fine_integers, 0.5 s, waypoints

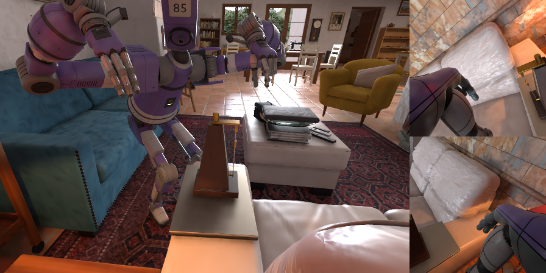R 468 -352 518, 12 21 -97, 98 -20 8, 85, tips 15 -2 125, 21 97 126, 4 100 125, -12 99 122. L 546 58 493, 20 -5 -98, -89 41 -20, 38, tips 15 -9 124, 16 -81 125, 6 -44 74, -10 -40 66. Camera 981 -541 624, -70 58 -41, 63 77 1
46757,-35190,51762,-23416,-19384,-3443,8538,1508,-198,12519,2099,9703,12596,401,9978,12526,-1245,9884,12167,54626,5798,49304,-16244,25165,-2310,3803,1529,-943,12432,1559,-8104,12524,613,-4388,7429,-1004,-4004,6598

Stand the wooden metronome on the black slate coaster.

51544,-26182,48762,-24061,-15635,-7496,8671,1506,-478,12411,2103,9791,12547,399,9803,12528,-1249,9856,12171,51316,3341,41304,-8804,26779,-4659,1009,1617,-3341,12137,1768,-5524,12127,614,-4380,7220,-1004,-4003,6397
